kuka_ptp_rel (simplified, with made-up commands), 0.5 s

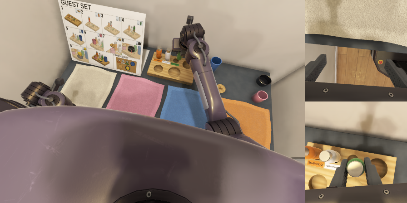R joints 28 -7 -25 75 2 -78 12, 634 -1 910, 42 9 -90, 23 -97 0, 29. L joints -23 -8 38 122 42 -102 -80, 210 440 842, 0 0 -100, 0 -100 0, 110. Torso joints 791. Base. Head 14 68. Camera 110 16 1477, 36 9 -93, 24 -97 0

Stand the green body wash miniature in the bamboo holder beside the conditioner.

R: PTP_REL {A1 1.38, A2 -0.94, A3 -1.45, A4 -5.58, A5 0.82, A6 4.03, A7 0.81}
R: GRIP(24.3)
